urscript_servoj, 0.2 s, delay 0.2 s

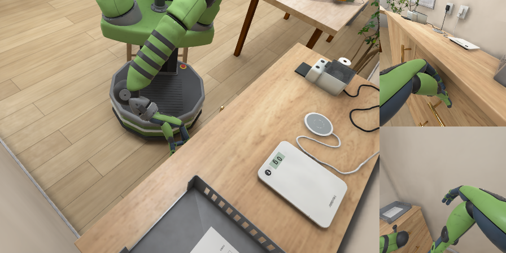R joints 2 -33 -7 142 -2 3 25, 452 -317 493, 57 47 -68, 77 -58 25, 118, tips 15 -28 141, 23 110 144, 6 110 144. L joints -22 71 6 72 95 -84 17, 778 66 158, 73 23 -65, 30 -95 0, 14, tips 16 -19 147, 15 -63 144, 6 -34 81. Torso joints 317. Camera 1145 8 845, -57 13 -81, 6 99 12
servoj([0.0403, -0.5775, -0.1255, 2.4856, -0.0356, 0.0439, 0.4371]) # right
rq_move(0) # right
set_thumb([0.015, -0.028, 0.141]) # right
set_index([0.023, 0.110, 0.144]) # right
set_middle([0.006, 0.110, 0.144]) # right
servoj([-0.3889, 1.2472, 0.1018, 1.2646, 1.6494, -1.4614, 0.2980]) # left
rq_move(224) # left
set_thumb([0.016, -0.019, 0.147]) # left
set_index([0.015, -0.063, 0.144]) # left
set_middle([0.006, -0.034, 0.081]) # left
set_torso([0.317])

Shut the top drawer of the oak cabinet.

servoj([0.0402, -0.5795, -0.1257, 2.4865, -0.0358, 0.0444, 0.4369]) # right
servoj([-0.4158, 1.2199, 0.1130, 1.3168, 1.6566, -1.4832, 0.3271]) # left
rq_move(202) # left
set_thumb([0.015, -0.007, 0.145]) # left
set_index([0.017, -0.077, 0.144]) # left
set_middle([0.006, -0.034, 0.082]) # left
